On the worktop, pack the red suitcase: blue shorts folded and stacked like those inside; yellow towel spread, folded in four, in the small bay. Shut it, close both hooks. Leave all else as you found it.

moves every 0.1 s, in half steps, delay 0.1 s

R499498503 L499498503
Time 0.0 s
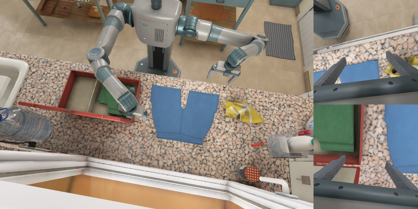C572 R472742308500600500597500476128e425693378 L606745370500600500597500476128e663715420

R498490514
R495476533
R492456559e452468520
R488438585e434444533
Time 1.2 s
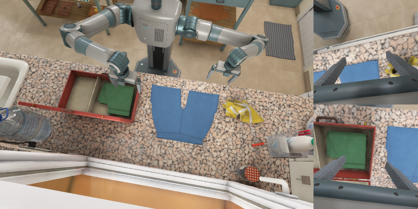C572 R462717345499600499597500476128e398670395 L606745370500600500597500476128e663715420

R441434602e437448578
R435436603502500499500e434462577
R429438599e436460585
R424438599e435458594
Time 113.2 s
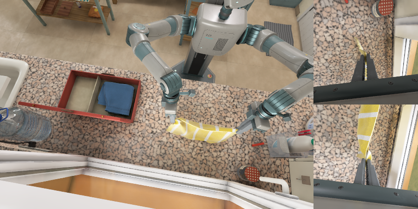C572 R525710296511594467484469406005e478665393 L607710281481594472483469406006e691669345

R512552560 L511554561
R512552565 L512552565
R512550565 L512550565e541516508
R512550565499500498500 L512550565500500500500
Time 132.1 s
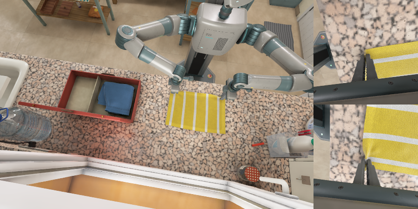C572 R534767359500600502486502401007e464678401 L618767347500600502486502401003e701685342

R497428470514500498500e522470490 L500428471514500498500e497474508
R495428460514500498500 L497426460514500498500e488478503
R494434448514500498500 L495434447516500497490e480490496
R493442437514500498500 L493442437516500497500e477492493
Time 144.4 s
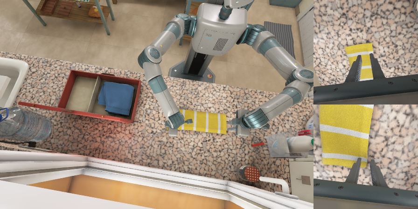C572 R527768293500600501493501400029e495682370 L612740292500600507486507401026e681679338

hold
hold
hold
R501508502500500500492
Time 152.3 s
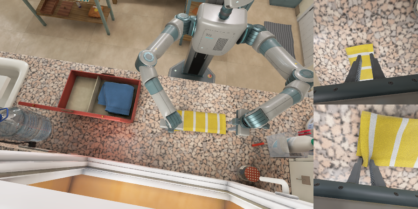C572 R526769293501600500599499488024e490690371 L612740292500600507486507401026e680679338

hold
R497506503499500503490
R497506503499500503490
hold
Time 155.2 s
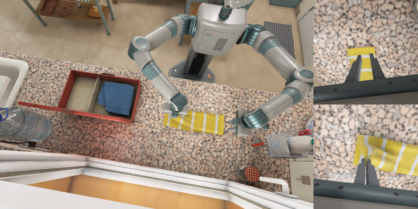C572 R530749314500600499599500487005e480676384 L612740292500600507486507401026e681679338

R504510522
R492536484
R485550454
R482554442
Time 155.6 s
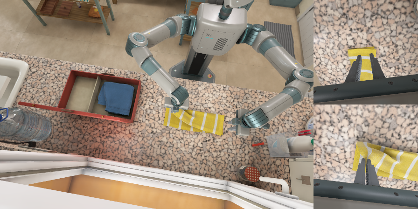C572 R531751316500600500599500488005e480677383 L612739292500600507486507401026e680679338

R484550441
R486548445
R487544453
R489542461
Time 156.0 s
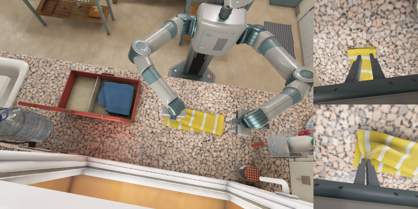C572 R528760306500600501599500488005e483684378 L612740292500600507486507401026e680679338

R492536473
R494528483e513516485
R496514491
hold
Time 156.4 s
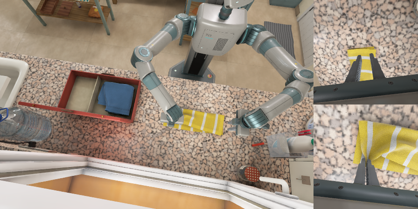C572 R526766301500600500599500487005e485687375 L612740292500600507486507401026e681679338

hold
hold
L494514501498500501500
L487532500496502502500
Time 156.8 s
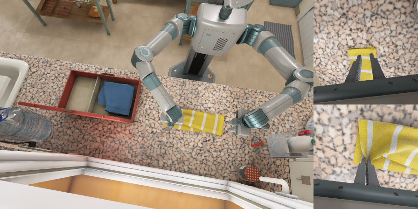C572 R526767301500600500599500488005e485687375 L612740292500600507486506401026e681679338

L478558499494502501500
L473576499494504501500
L472588497492504502500e486542484
L477592497492504502500e490540487
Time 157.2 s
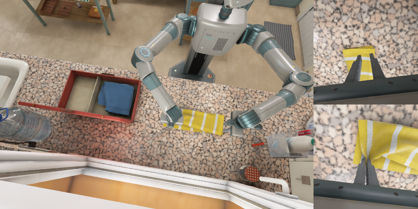C572 R526767301500600500599500488005e485687375 L607752292500600503484503401026e679685336

L486584498e492540488
L491572500496502502500
L494556501
L496542502498500501500
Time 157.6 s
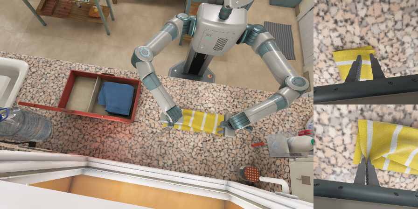C572 R526767301500600500599500488005e485687375 L605765291500600501482501402026e679690334

L499526503
hold
R501500502
hold
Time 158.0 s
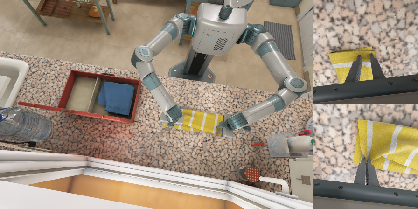C572 R526767301500600500599500488005e485687375 L605768291499600500483499402026e679693334

hold
hold
R497488499
R495478498
R485474496
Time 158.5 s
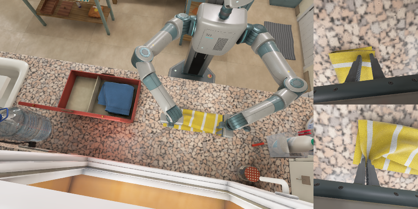C572 R526766300500600500599500488005e485686375 L605768291499600500483500402026e679693334

R478478495
R474490496
R478500499
R486510504
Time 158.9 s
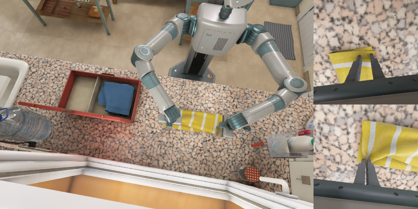C572 R522763300500600500599500488005e484686376 L605768291499600500483500402026e679693334

R494514505
R498512505
hold
hold
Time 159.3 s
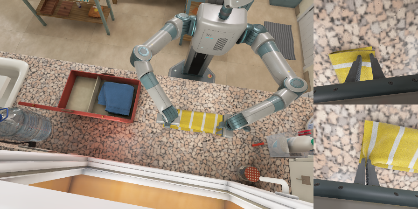C572 R521766300500600500599500488005e483687376 L605768291499600500483500402026e679693334

hold
hold
R501500502
R500504500500500500525
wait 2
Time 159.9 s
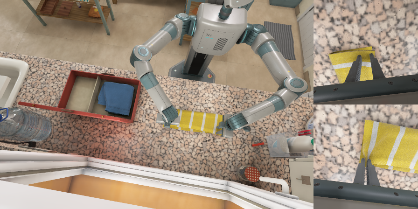C572 R521766300500600500599500487029e483688376 L605768291499600500483500402026e679693334

hold
R501496502 L501504502
R499484503 L501492502
R497470503 L502478504
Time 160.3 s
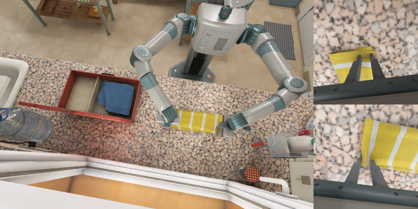C572 R520766300500600500599500488030e483688376 L605768291500600500483500402026e679693334

R497464503 L500466509500494500500
R501462502 L500458515500486500500
R505460502 L498446525500476500500
R509456500 L496440530500468500500e501462511
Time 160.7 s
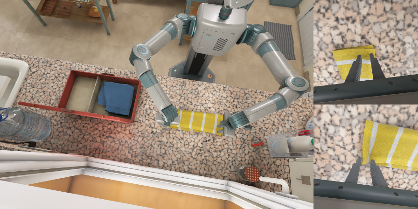C572 R520760300500600500599500487030e483685377 L604762293500600500489500401026e679689334

R513458499 L496444535500462500500e499458512
R517462499 L493456536499460503500
R522472499503500501500 L491472537498460505500
R526482499506502499500 L487482539497462508500
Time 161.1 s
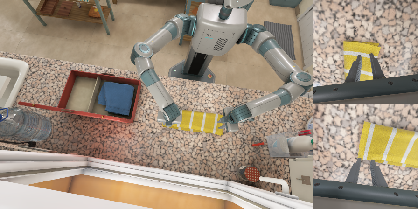C572 R522753299500600500599500487030e486682377 L603754299499600499513499401026e681682337

R532488498511502499500 L486488542497462508500
R538492500511502499500 L483492543497462508500
R544492500511502499500e551500468 L481492544496462511500
R548492500511504499500 L479492545496462511500
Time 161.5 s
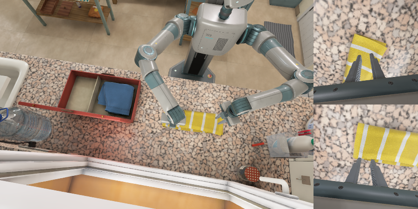C572 R529752299501600507599500486030e492682372 L600752305494600496535498406026e684680338

R553492500511504499500 L479492545496464511500
R554492502510502498500 L478494543495464509500e499480507
R553494500510502498500 L474494539495462509500e494478507
R551496501510502498504 L471496538495462509500e489480505
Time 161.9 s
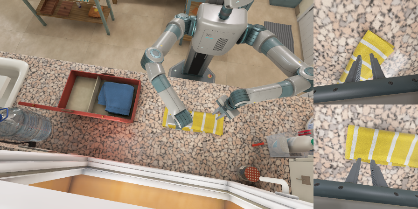C572 R538751298502599513599500484030e500682368 L596751313490599490555498417026e685676340

R548498500508502498500 L469496532496462511500e485482505
R545500501508502498504 L467496528496462511503
R545502501 L464496521495462509500
R543504502504500500504 L462498518495462509506
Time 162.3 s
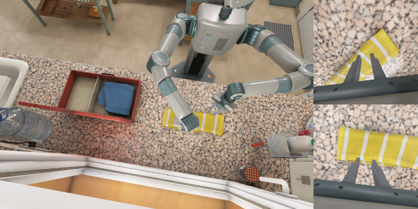C572 R546751298503598518599500483038e508683364 L591751317487598485573499432029e682672341

R542508505504500500500 L458502513494462507500
R542510505504500498505 L457506511494462505507
R544514504504500498500 L451512509491462504500
R541516503504500498504 L449516508491462504506
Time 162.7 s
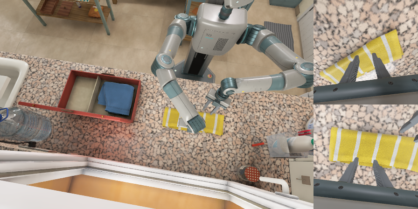C572 R553753298503598520599500483047e513685361 L583752319488597478587500451042e674669341

R542518505 L447520509491462504500
R542518505502500499503 L446522507491462504505e421492501
R538518507502500499500 L448522506493466503500e422496503
R534516506503500501500 L452518505493470503500
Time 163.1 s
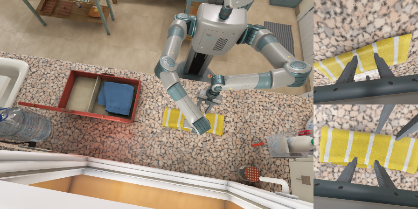C572 R560756299504597522599500483054e517687359 L574756320492595471596500471053e661667342

R524514504 L462516504495478503500
R520510504502500499500 L472512502495484503500
L486506502497490503500
L494502501499496503503
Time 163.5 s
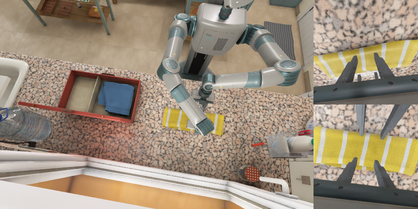C572 R564759299504597524599500483054e520689358 L568759320494594468598500483053e653667342

L499498503
L499498503500500500500
R501498502
hold
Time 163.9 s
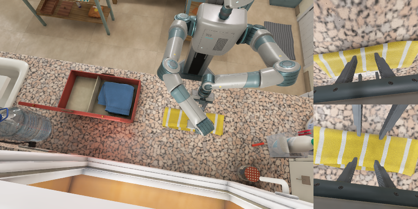C572 R564759299504597524599500483054e520689358 L568759320494594468599501483056e653667342

L501498502
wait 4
L503498501
hold
hold
hold
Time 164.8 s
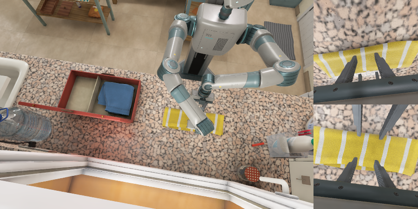C572 R564759299504597524599500483054e520689358 L568759320494594468599501483056e653667342

R502510499 L502510499
R501524497 L503522497
R503534497 L502532495
R502536499e511520491 L500536496
R503536501 L502536499
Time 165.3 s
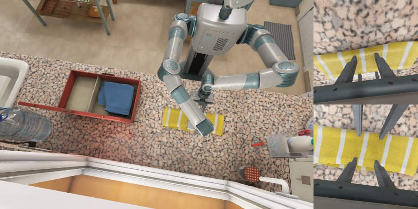C572 R564763298504597524599500483054e521692357 L568763319494594468599501483056e652670341

R501534502 L501532502
R501524502 L502522504500500500497
hold
hold
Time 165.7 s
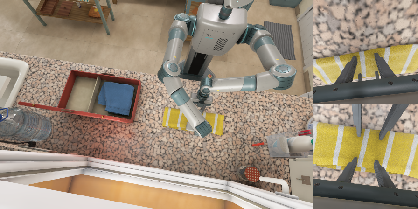C572 R564767298504597524599500483054e521693357 L568767319494594468599501483053e651673340

hold
hold
hold
R501506502500500500490 L501504502500500500490
R501506502500500500490 L501504502500500500490
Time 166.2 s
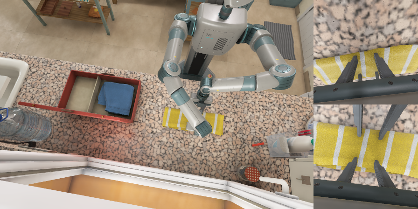C572 R564768298504597523599500483049e521693357 L568767319494594467599500483050e651673340

R501506502500500500503 L501504502500500500504
hold
R499506503500500500490 L501504502503500501490
R499506503500500500490 L501504502503500501490
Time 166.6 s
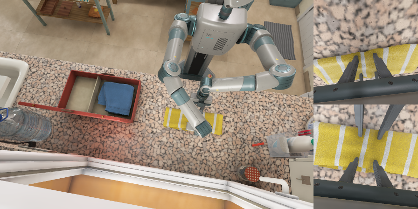C572 R564768298504597523599500483044e521693357 L568767319494594467599500483042e651673340

hold
hold
R501506502500500500491 L501504502500500500490
L501504502500500500490
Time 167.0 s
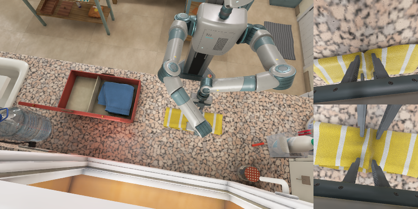C572 R564768298504597523599500483036e521693357 L568767319494594468599501483037e651673340

hold
R501504502500500500503 L501504502500500500504
R501504502500500500493 L501504502500500500493
R499504503500500500490 L501504502502500499490
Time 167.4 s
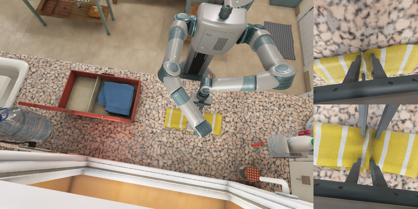C572 R564768298504597523599500483029e521693357 L568767319494594467599500483031e651673340

hold
hold
hold
hold
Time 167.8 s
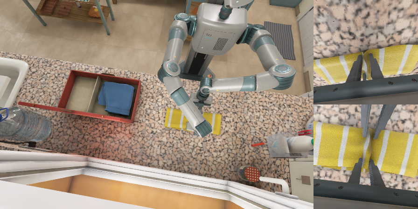C572 R564767298504597523599500483022e520693357 L568767319494594468599500483022e651673340

R501504502501500502490 L501504502500500500490
R501504502501500502490 L501502502500500500490
hold
hold
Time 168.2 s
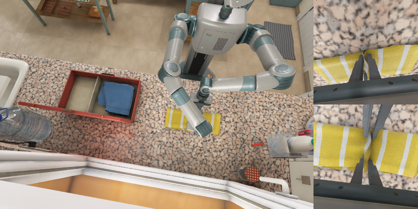C572 R564767298504597523599500483014e521693357 L568767319494594468599500483014e651673340

R499504503500500500493 L501504502501500502493
L501504502501500502493
L501504502500500500493
L501504502
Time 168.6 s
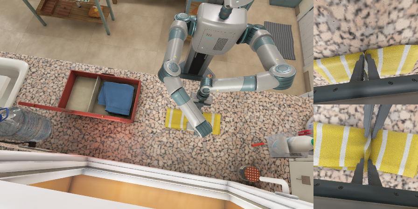C572 R564767298504597523599500483012e521693357 L568767319494594467599501483010e651673340

R499504503500500500494 L501504502500500500495
L501504502500500500495
hold
hold
hold
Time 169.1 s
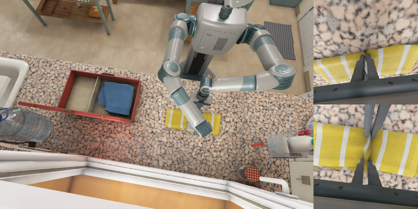C572 R564767298504597523599500484011e521693357 L568767319494594467599500483008e651673340

hold
R499486503 L503484501e503492503
R499464503 L503464501e508480507
R501432502 L503432501e513466514
R502404504 L502406504e515458519
R503390505500500500500 L502390504e517454523
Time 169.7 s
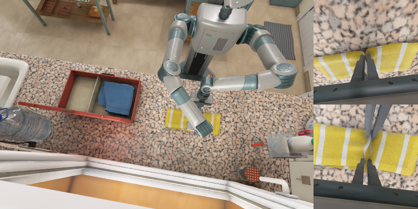C572 R564761298504597524599500483010e521688358 L568760319494594467599500483008e653667342

R503386505 L502386504e515454524
R502386504500502500500 L501384502500502500500e515456524
R499384503500504500500 L501384502e515458524
R497386503500506500500 L503386501500504500500e514460525
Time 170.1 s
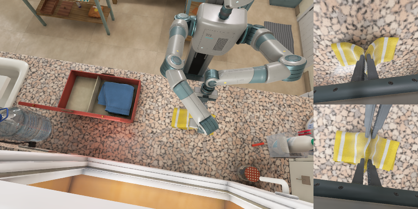C572 R564741298504597523598500483010e525679360 L568741319494594467598500482008e656658347

R498390505500506500500 L503392503500508500500e515464522
R499402507501514502500 L506402504500516500500e521474517
R497414508500524500500 L508416503500526500500e527484510
R492428510500534500500 L512428501500534500500
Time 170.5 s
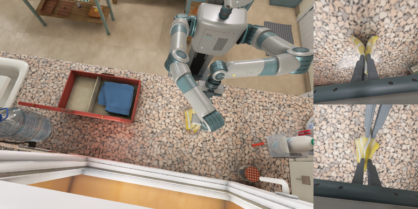C572 R564725298505597523598500479010e530674361 L569724319493594468598500478008e658653350

R488434512500538500500 L515434500500538500500
R485442516502540499500 L516442501500540500500
R485450516502540499500 L519450502500540500500
R486458517499540498500 L518458501497540499500
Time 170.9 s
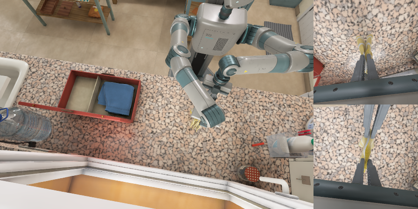C572 R562712300511597521590500456010e528667364 L571712319485594471590500455008e666652351

R488464517499540498500 L517464499497540499500
R489468518497540497500 L513468500497540497500
R491472519497538497500 L515472500497540497500e522510494
R493474523496538495500 L515476500496540495500
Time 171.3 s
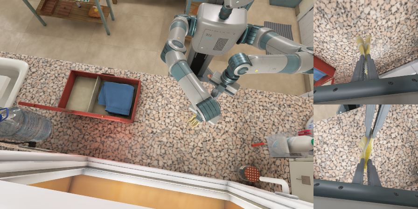C572 R560706302516597517576499436010e520663369 L574705318479594474576499435008e672654350

R494476525496538495500 L515478500496540495500
R492478526496540495500e448474535 L513478500496538495500
R492480526497540497500 L512480501497538497500
R494482525497540497500 L510482502497540497500
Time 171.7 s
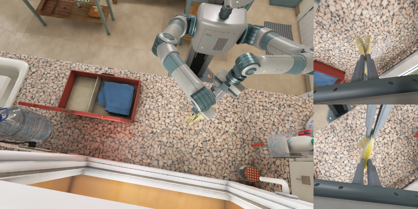C572 R559702306521597510559495420010e510657376 L577702318476594477559495420007e675656349

R495484527496540495500 L508484503497540497500
R495484527496538495500 L506486504494540496500
R493486528495538498500 L503488505493540499500
R494486529495538498500 L503488505493540499500e507512492
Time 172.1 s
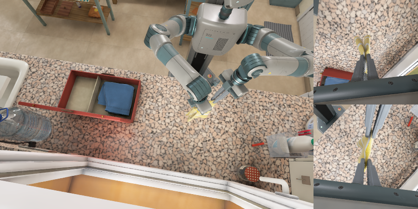C572 R558699310525597502539492408008e501653383 L578699318472594480538492408007e677658347

R496488530493540499500 L503488505493538499500
R498488534493540499500 L503488505493538499500
R496488535493540499500e472470550 L503488505493538499500
R497490537493538499500e477470550 L503490505493540499500
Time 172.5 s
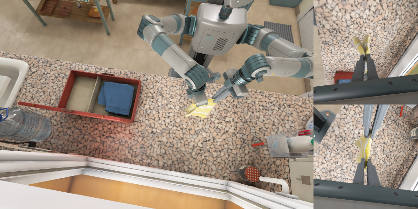C572 R557698314525597493519488402008e496650390 L578698318469593483519489402007e678660347

R499490536493538499500e481470550 L503490505493540499500
R500492533495534498500 L502494508493536499500
R499492531496530500500 L502494508495530498500
R501494526497524499500 L501496506496524500500
